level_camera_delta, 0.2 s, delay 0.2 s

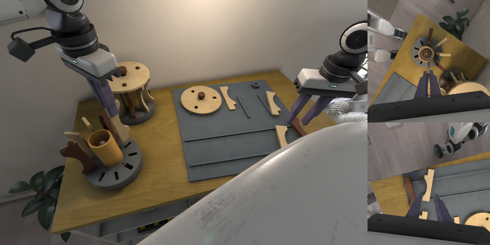R 362 403 349, 0 100 0, -99 0 15, 37. L -193 320 311, 0 100 0, -82 0 58, 7. Base. Head -32 50. Camera 534, 0 77 64, 100 0 0

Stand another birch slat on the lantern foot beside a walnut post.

R499562500500500500500 L500500500500500500493 B500500500
